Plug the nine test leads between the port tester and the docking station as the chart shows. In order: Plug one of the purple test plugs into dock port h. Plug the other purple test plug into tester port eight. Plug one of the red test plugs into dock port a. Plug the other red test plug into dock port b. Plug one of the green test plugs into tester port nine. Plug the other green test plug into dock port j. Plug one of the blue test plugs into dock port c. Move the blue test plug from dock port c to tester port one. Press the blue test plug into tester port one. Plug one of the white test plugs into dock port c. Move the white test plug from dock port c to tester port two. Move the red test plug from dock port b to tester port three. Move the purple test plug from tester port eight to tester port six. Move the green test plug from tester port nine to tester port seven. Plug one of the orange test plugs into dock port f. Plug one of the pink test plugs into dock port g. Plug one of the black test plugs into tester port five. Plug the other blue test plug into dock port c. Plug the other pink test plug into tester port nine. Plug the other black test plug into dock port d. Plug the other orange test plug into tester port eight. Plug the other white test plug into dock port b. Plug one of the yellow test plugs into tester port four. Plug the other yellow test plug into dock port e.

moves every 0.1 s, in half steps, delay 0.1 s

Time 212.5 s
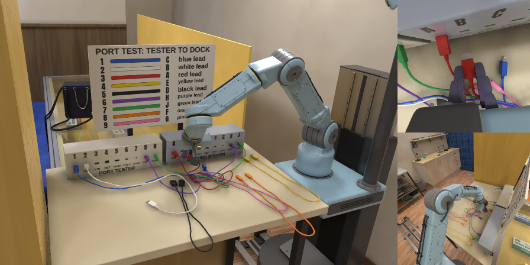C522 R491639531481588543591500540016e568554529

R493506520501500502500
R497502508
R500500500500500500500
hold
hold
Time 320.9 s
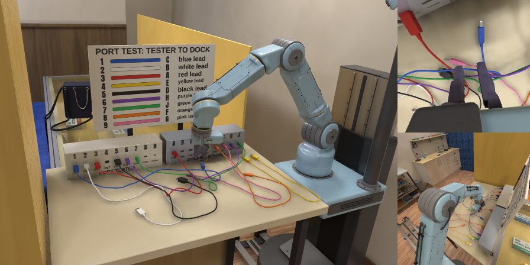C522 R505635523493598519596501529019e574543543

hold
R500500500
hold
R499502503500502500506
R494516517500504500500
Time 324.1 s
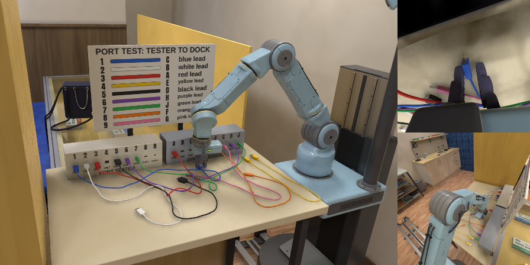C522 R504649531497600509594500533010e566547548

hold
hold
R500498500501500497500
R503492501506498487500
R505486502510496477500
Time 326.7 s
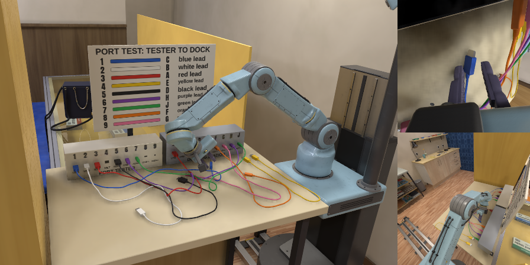C522 R513649534555576535570436530025e550566541

R492486495
R490482491501500502500
R491486493497500514500
R495492498494500528500
R497494499492502535500
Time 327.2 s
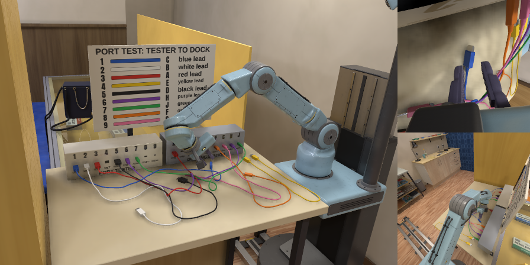C522 R511646532549581534575442531025e553562541

R497496497490502536500
R497496497490500536500
R497494499490500536500
R497494499490500536500
R497496499490500536500
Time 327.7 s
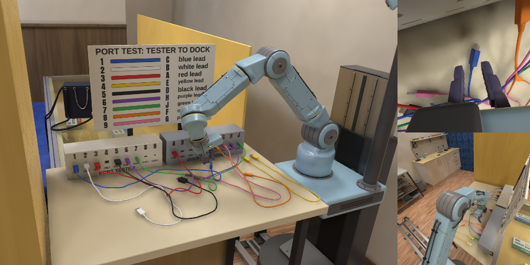C522 R510645532519595525590473535025e565549545

R499496496492500535500
R499494496492500535500
R499496498493500522500
R500498500498500507500
hold
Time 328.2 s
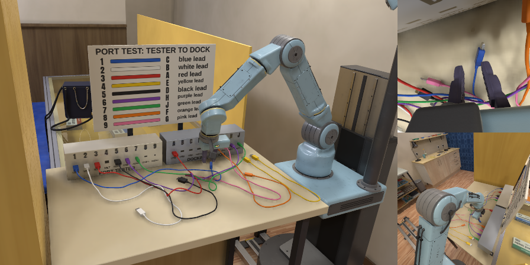C522 R510644531494598518594500535025e573543546

R500500500
hold
hold
hold
R498502501
hold
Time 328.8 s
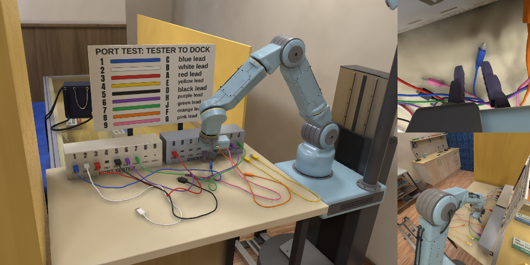C522 R510644531493598519594500535025e573543546

R500500500
hold
hold
R508504505496516500500
R518508513491530499500
R518510514489536498500
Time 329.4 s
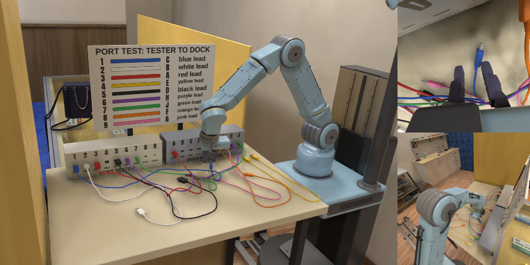C522 R511645533496599516597500525025e573542547

R515512511489536498500e496496517
R512520508491528499500
R507524506496518500500
R505518502497510499500
R504506500
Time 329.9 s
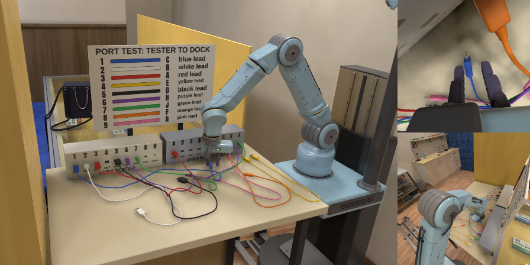C522 R514649535500599510600500502025e571543549

hold
hold
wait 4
R502498499
hold
hold
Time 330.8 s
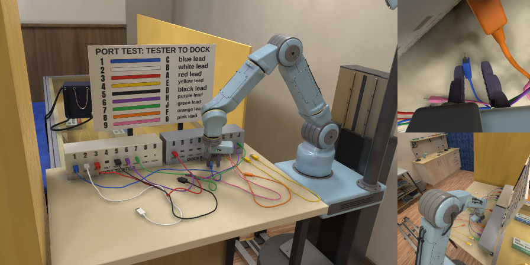C522 R515649535500599510600500502025e572542549

hold
R500500500500500500475
hold
hold
hold
hold
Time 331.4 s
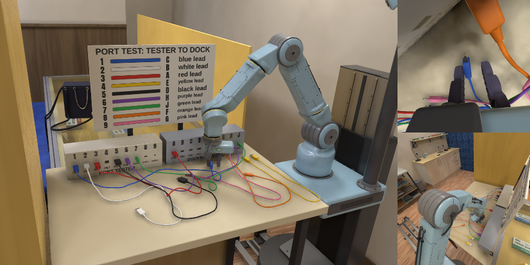C522 R515649535500599510600500502024e572542549

hold
hold
hold
hold
R497492499498496507500
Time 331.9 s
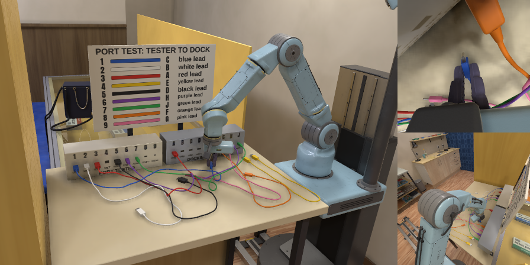C522 R515649535500599510600500502009e572542549

R492476497496490519500
R486470492495486526500
R479478489494484528500
R472490489494484530500
R470494490492484531500
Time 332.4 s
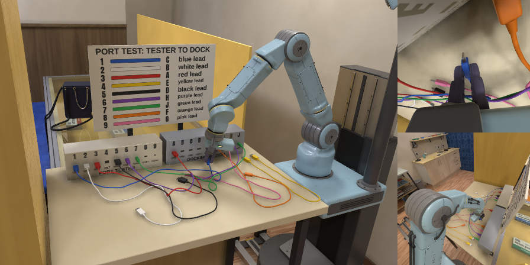C522 R510644532477597504596523514009e578538550

R473498491492482531500
R475498490492482531500
R476498488494484530500
R474498488494484530500
R472500487492482531500
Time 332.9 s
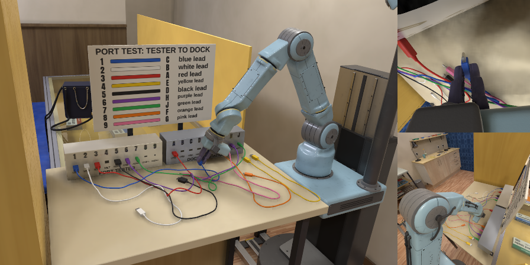C522 R503644529451587491583550526009e580538549

R470502488492484531500
R475510490495486526500
R482518492497488520500
R490518497497492514500
hold
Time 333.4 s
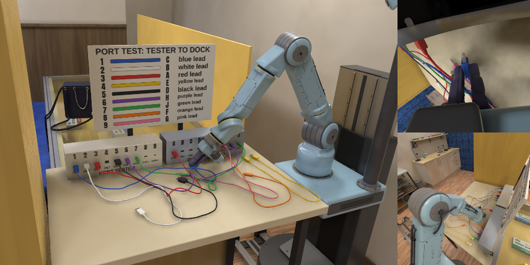C522 R497647527435574480567567532009e576541543

hold
hold
hold
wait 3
R500500500500500500514
R500500500500500500504
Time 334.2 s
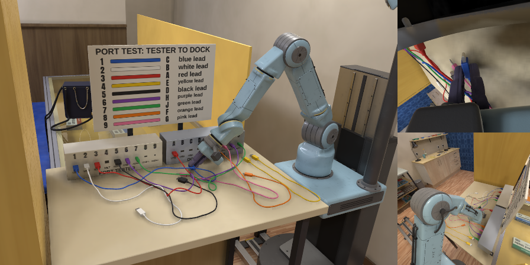C522 R497647527435573480566568532009e576541543

hold
R504498500500502500500
R508496503501502497500
R510496505505502490500
R513498506507500485500
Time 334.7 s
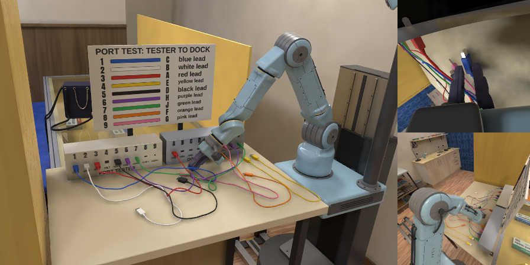C522 R498646528436575481568566532013e577540544

R512498504510500477500
R510498505515500471500
R504496500519496471500
R498494494522490473500e476506533
R495494493524488472500
